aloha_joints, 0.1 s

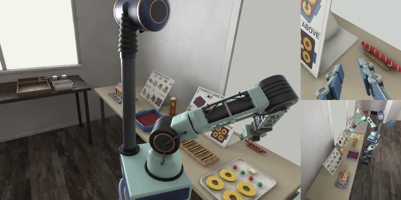R joints 29 56 47 104 -165 -8 -91, 624 212 116, 38 59 -71, 91 -39 16, 32. Torso joints 384. Base. Camera -196 -536 731, 27 88 -38, 96 -28 3
[0.509, 0.978, 0.814, 1.808, -2.882, -0.142, -1.594, 0.23, 0.384, 0.000, 0.000, 0.000]

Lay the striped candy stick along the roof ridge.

[0.420, 1.001, 0.712, 1.632, -2.883, -0.325, -1.707, 0.23, 0.384, 0.000, 0.000, 0.000]
